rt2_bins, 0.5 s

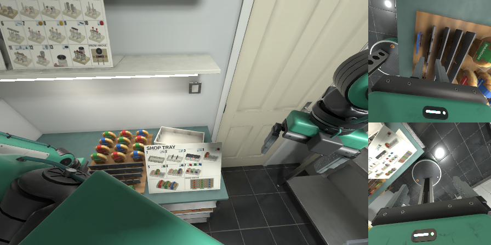R 403 -131 525, 0 0 -100, 0 -100 0, 110. L 155 643 118, 0 0 -100, 87 50 0, 26. Base. Head 26 43. Camera 128 38 808, 66 32 -68, 44 -90 0

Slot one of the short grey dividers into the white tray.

0 128 128 128 128 128 128 0 129 130 81 129 128 129 228 128 128 128 128 128
